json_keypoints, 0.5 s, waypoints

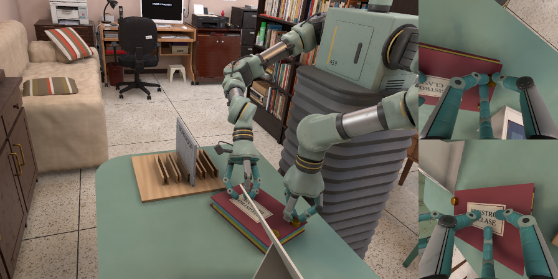R 508 190 52, 18 65 -74, -19 -71 -67, 30, tips 0 -23 146, 20 11 146, -20 11 146. L 419 305 51, 0 -1 -100, -87 49 0, 11, tips 0 16 145, 8 -2 142, -7 -14 144. Base. Camera 860 792 567, -32 -83 -46, -94 33 7
{"right": {"points": [486.0, 111.5, 140.7, 512.4, 207.5, 69.1, 502.7, 171.7, 35.1], "thumb": [0.0, -23.1, 146.5], "index": [20.1, 11.1, 146.4], "middle": [-20.5, 11.2, 146.3]}, "left": {"points": [418.9, 305.3, 170.8, 405.1, 312.2, 50.8, 432.2, 297.1, 50.8], "thumb": [0.0, 16.5, 145.3], "index": [8.4, -2.1, 142.4], "middle": [-6.5, -13.9, 143.6]}, "base": [0.0, 0.0, 0.000]}

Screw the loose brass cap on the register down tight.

{"right": {"points": [485.2, 110.9, 135.6, 512.4, 209.9, 66.5, 500.3, 166.0, 25.8], "thumb": [0.0, -23.2, 146.4], "index": [21.5, 16.2, 147.6], "middle": [-25.8, 23.8, 149.3]}, "left": {"points": [418.9, 308.9, 191.6, 409.6, 313.8, 71.6, 427.2, 304.2, 71.5], "thumb": [0.0, 9.1, 142.2], "index": [4.4, -2.7, 140.0], "middle": [-3.9, -2.3, 140.1]}, "base": [0.0, 0.1, 0.000]}
